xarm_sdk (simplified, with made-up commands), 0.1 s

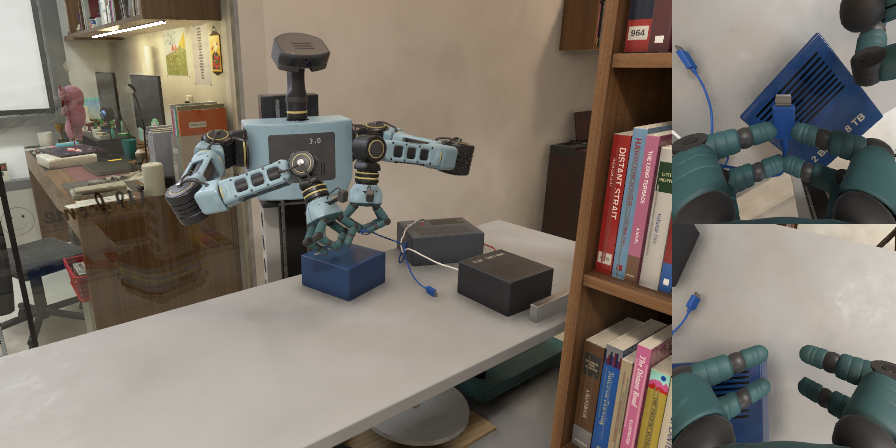R 532 -2 134, 47 24 -85, 53 -85 5, 26, tips 19 -21 109, 19 21 109, -19 21 109, -19 -21 109. L 411 92 128, 10 -11 -99, -20 -98 9, 10, tips 19 13 106, 19 -14 107, -19 -6 108, -19 4 108. Base. Camera 1623 -283 559, -92 23 -30, 25 97 -2
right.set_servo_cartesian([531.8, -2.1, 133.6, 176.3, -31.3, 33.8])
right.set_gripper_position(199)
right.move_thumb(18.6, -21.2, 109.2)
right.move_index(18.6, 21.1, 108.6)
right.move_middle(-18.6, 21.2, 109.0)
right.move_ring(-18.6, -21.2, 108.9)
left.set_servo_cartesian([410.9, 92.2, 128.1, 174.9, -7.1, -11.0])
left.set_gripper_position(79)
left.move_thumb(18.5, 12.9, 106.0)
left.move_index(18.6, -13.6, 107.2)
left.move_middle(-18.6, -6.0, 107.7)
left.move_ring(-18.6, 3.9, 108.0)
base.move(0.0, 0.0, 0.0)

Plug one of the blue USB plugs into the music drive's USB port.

right.set_servo_cartesian([531.9, -2.1, 133.4, 176.3, -31.3, 33.8])
right.set_gripper_position(201)
right.move_thumb(18.6, -21.4, 109.3)
right.move_index(18.6, 21.0, 108.5)
right.move_middle(-18.6, 21.8, 109.0)
right.move_ring(-18.6, -20.9, 108.7)
left.set_servo_cartesian([384.1, 63.0, 125.6, 171.5, -7.2, 0.7])
left.set_gripper_position(0)
left.move_thumb(18.5, -4.1, 90.6)
left.move_index(18.6, 10.9, 78.9)
left.move_middle(-18.6, 17.7, 77.2)
left.move_ring(-18.6, -19.5, 76.3)
